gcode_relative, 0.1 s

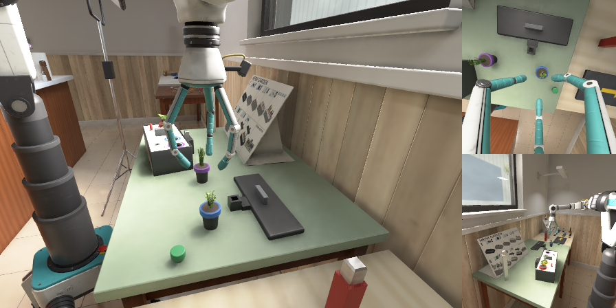R 310 -570 166, -1 0 -100, -65 -76 0, 63, tips 0 -38 199, 33 19 200, -33 19 200. Base. Camera 109 -931 362, 54 74 -41, 81 -59 1

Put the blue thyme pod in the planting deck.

G91 G1 X0.0 Y-0.5 Z-3.5 A0.0 B0.0 C0.0 S63.3
